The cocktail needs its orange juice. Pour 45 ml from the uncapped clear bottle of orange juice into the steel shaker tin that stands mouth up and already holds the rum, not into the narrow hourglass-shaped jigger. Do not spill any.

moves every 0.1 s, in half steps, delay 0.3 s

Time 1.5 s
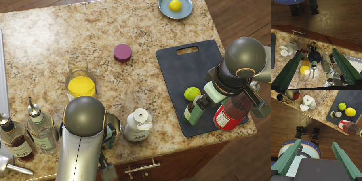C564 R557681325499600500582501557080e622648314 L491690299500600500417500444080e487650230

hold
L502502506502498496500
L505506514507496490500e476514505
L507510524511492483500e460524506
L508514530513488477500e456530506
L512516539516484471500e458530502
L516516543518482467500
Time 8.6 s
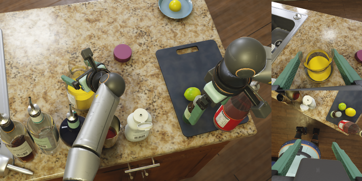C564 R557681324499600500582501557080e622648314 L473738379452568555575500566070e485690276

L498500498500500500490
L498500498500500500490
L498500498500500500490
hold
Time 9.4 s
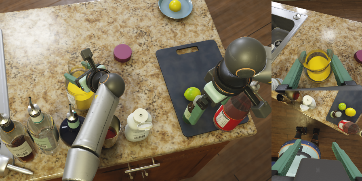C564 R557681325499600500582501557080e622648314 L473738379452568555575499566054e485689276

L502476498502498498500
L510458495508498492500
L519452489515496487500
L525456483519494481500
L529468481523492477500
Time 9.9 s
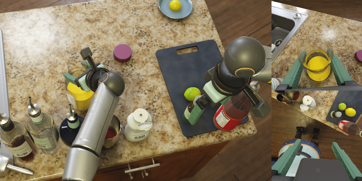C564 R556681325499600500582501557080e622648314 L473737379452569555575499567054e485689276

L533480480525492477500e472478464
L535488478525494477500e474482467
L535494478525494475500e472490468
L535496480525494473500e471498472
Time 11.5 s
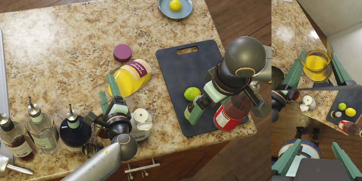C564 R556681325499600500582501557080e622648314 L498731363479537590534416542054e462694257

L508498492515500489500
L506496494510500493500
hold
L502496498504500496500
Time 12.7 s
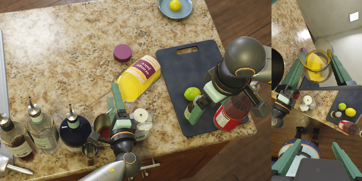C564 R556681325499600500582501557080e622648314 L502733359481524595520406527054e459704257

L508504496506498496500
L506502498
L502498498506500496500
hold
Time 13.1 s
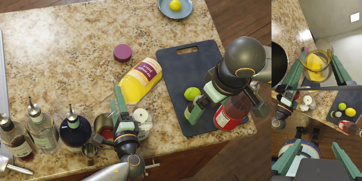C564 R556681325499600500582501557080e622648314 L504735358479524595520406528054e460705258

L500496498506500496500
hold
hold
hold
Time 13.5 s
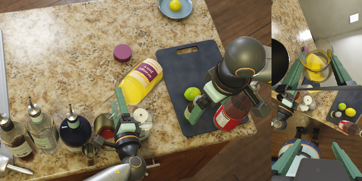C564 R556681325499600500582501557080e622648314 L504736358479523595519406527054e460706259

hold
hold
L502494500
L502492500
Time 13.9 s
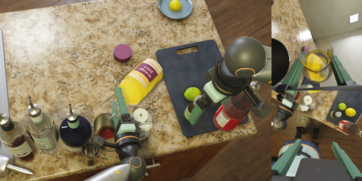C564 R556681325499600500582501557080e622648314 L505736358479523595519406527054e460706259

hold
hold
hold
L500494498506500496500
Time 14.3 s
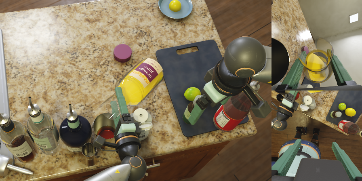C564 R556681325499600500582501557080e622648314 L505736358479523595519406527054e460706259

L500494498508500494500
L500494500508500494500
L500494500508500494500
L500494498510500493500
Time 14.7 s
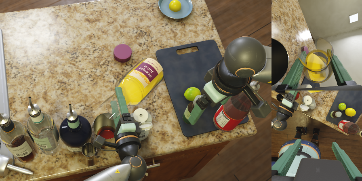C564 R556681325499600500582501557080e622648314 L505736358479522595519406526054e460706259

L502494498512500493500
L500494498512500493500
L500494498510500493500
L500494498510500493500
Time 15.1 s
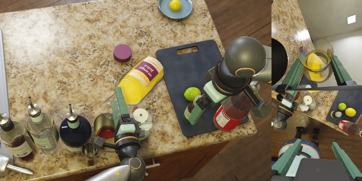C564 R556681325499600500582501557080e622648314 L505735358480520596517404523054e460708258

L500494500510500493500
L500494500
L500494500506498494500
Le504494504
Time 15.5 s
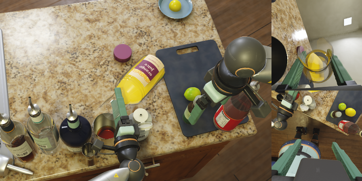C564 R556681325499600500582501557080e622648314 L505735357480515597513403518054e459711258

hold
hold
hold
L500496498
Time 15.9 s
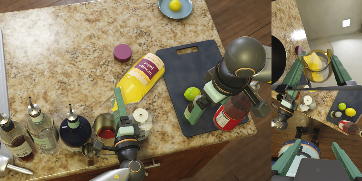C564 R556681325499600500582501557080e622649314 L505735358480514597511402516054e460710258

hold
hold
hold
hold
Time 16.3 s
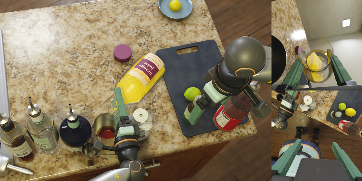C564 R556681325499600500582501557080e622649314 L505735358480514597511402516054e460710258

hold
hold
hold
hold
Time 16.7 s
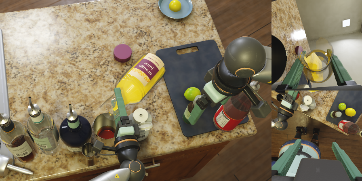C564 R556681325499600500582501557080e622649314 L505735357480514597511402516054e460710258

hold
hold
hold
L500494500506500496500
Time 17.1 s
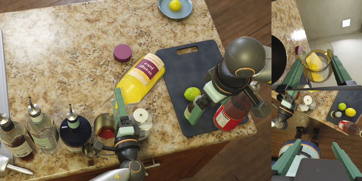C564 R556681325499600500582501557080e622649314 L505735357480514597511402516054e460710258

L500494498508500496500
L500494498508500494500
hold
L500494500508500494500
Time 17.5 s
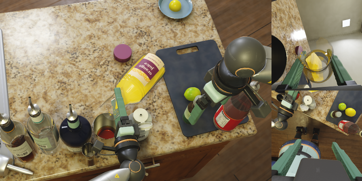C564 R556681325499600500582501557080e622649314 L505735358480514597511402516054e460710258

hold
L500496498508500494500
hold
hold
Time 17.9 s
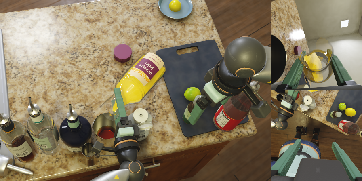C564 R556681325499600500582501557080e622649314 L505735357480511597510401513054e459711258

hold
L500494500
hold
hold
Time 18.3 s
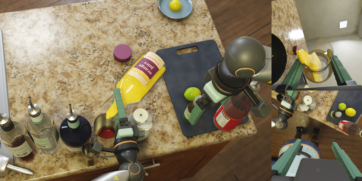C564 R556681325499600500582501557080e622649314 L504735357480510597508401512054e459712258

hold
hold
hold
hold
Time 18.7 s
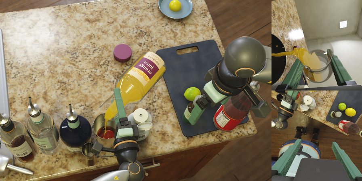C564 R556681325499600500582501557080e622649314 L504735357480510598508401512054e459712258

hold
hold
hold
hold
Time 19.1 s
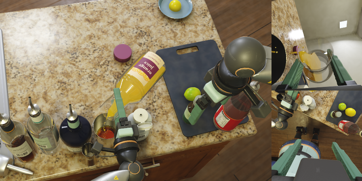C564 R556681325499600500582501557080e622649314 L504735357480510598508401512054e459712258

hold
hold
hold
hold
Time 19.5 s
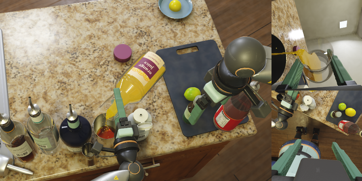C564 R556681325499600500582501557080e622649314 L504735357480510598508401512054e459712258

hold
hold
hold
hold
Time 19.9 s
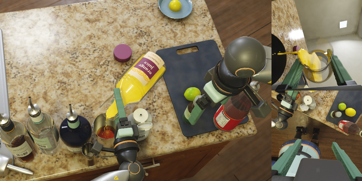C564 R556681325499600500582501557080e622649314 L504735357480510598508401512054e459712258

hold
hold
hold
hold
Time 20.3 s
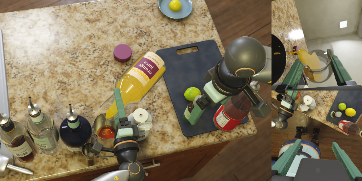C564 R556681325499600500582501557080e622649314 L504735357480510598508401512054e459712258

hold
hold
hold
L500496498506500496500
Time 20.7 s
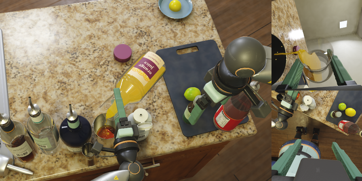C564 R556681325499600500582501557080e622649314 L504735357480510598508401512054e459712258

hold
hold
L502494500506500496500
hold
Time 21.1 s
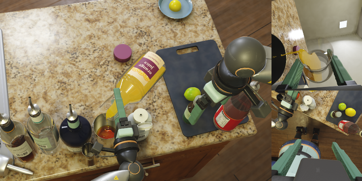C564 R556681325499600500582501557080e622649314 L504735357480510598508401511054e459712258

hold
hold
hold
hold
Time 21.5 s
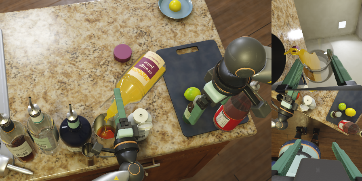C564 R556681325499600500582501557080e622649314 L504734357480509598508401510054e459713258

hold
hold
hold
hold
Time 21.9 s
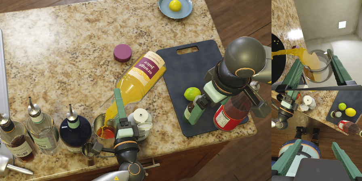C564 R556681325499600500582501557080e622649314 L504735357480509598508401511054e459713258

hold
hold
hold
hold
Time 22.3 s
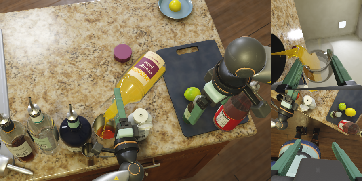C564 R556681325499600500582501557080e622649314 L505734357480509598508401510054e459713258

hold
hold
hold
hold
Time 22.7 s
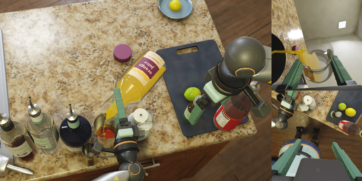C564 R556681325499600500582501557080e622649314 L505734357480509598508401510054e459713258

hold
hold
hold
hold
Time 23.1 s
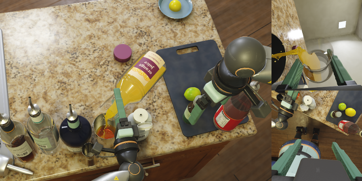C564 R556681325499600500582501557080e622649314 L505734357480509598508401510054e459713258

hold
hold
hold
hold
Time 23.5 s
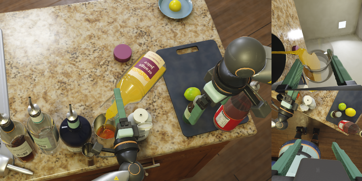C564 R556681325499600500582501557080e622649314 L505734357480509598508401510054e459713258

hold
hold
L500496500502500498500
L500496500500500500500
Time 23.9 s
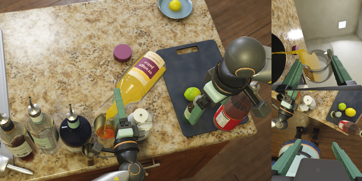C564 R556681325499600500582501557080e622649314 L505734357480509598508401510054e459713258

L500496500498500502500
L502498500496500504500
L502500500494500506500
L502498500492500506500
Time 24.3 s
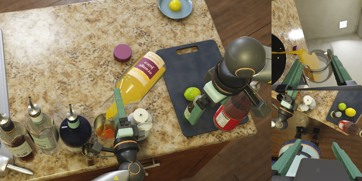C564 R556681325499600500582501557080e622649314 L504735357480510597509401512054e459712258

L500498500494500504500
L500498500496500502500
L502500500498500502500
L502496500500500502500
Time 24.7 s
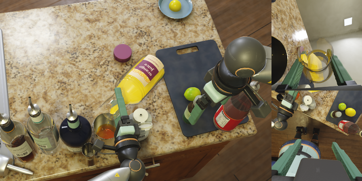C564 R556681325499600500582501557080e622649314 L505735357480518596515403521054e460708259

hold
hold
L500496500504500496500
hold
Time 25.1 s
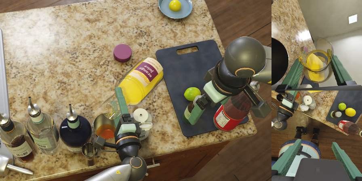C564 R556681325499600500582501557080e622649314 L505736358479522595519405526054e461706259

hold
hold
hold
hold
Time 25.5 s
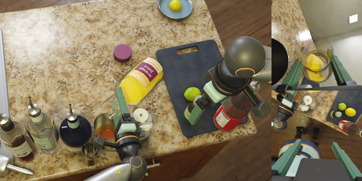C564 R556681325499600500582501557080e622649314 L505736358479522595519405526054e461705259

hold
hold
hold
hold
